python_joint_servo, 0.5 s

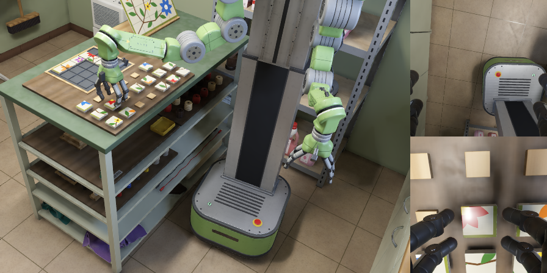R joints 48 -14 66 57 127 139 -1, 361 -506 60, 0 -1 -100, 17 99 -1, 51, tips 18 -33 146, 18 34 146, -18 34 146, -18 -34 146. L joints 14 -35 59 90 63 -151 138, 370 271 50, 0 0 -100, 0 -100 0, 126, tips 18 74 147, 18 -74 147, -18 -74 147, -18 74 147. Torso joints 752. Base. Camera 1449 265 1034, -71 -25 -66, -40 91 8
right.servo_j([0.830, -0.239, 1.146, 0.988, 2.209, 2.424, -0.018])
right.gripper.move(0.051)
right.move_thumb(0.018, -0.033, 0.146)
right.move_index(0.018, 0.034, 0.146)
right.move_middle(-0.018, 0.034, 0.146)
right.move_ring(-0.018, -0.034, 0.146)
left.servo_j([0.251, -0.608, 1.021, 1.576, 1.094, -2.637, 2.414])
left.gripper.move(0.126)
left.move_thumb(0.018, 0.074, 0.147)
left.move_index(0.018, -0.074, 0.147)
left.move_middle(-0.018, -0.074, 0.147)
left.move_ring(-0.018, 0.074, 0.147)
torso.move(0.752)
base.move(0.000, 0.000, 0.000)

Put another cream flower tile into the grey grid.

right.servo_j([0.829, -0.210, 1.072, 0.994, 2.261, 2.363, 0.019])
right.gripper.move(0.052)
right.move_index(0.018, 0.034, 0.147)
